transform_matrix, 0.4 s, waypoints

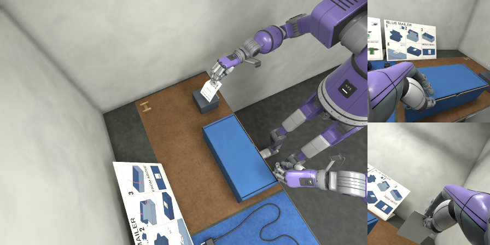R 436 -324 247, 72 13 -68, 68 8 73, 0, tips 15 41 124, 21 51 125, 4 53 124, -12 47 120. L 383 130 189, -7 -66 -75, -100 8 3, 5, tips 15 -37 124, 21 -57 125, 4 -57 125, -12 -58 121. Base. Camera 745 205 1020, -10 -45 -89, -91 40 -10
right matrix: -0.150 0.675 0.722 0.436 0.988 0.083 0.128 -0.324 0.026 0.733 -0.680 0.247; gripper: 0.000; thumb: 0.015 0.041 0.124; index: 0.021 0.051 0.125; middle: 0.004 0.053 0.124; ring: -0.012 0.047 0.120
left matrix: -0.038 -0.997 -0.072 0.383 -0.746 0.076 -0.661 0.130 0.665 0.029 -0.747 0.189; gripper: 0.005; thumb: 0.015 -0.037 0.124; index: 0.021 -0.057 0.125; middle: 0.004 -0.057 0.125; ring: -0.012 -0.058 0.121
base: 0.000 0.000 0.000

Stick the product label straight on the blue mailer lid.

right matrix: -0.051 0.844 0.533 0.483 0.998 0.065 -0.008 -0.224 -0.041 0.532 -0.846 0.269; thumb: 0.016 0.050 0.121; index: 0.020 0.043 0.122; middle: 0.004 0.050 0.123; ring: -0.012 0.047 0.121
left matrix: 0.022 -0.998 -0.061 0.402 -0.744 0.024 -0.668 0.122 0.668 0.060 -0.742 0.189
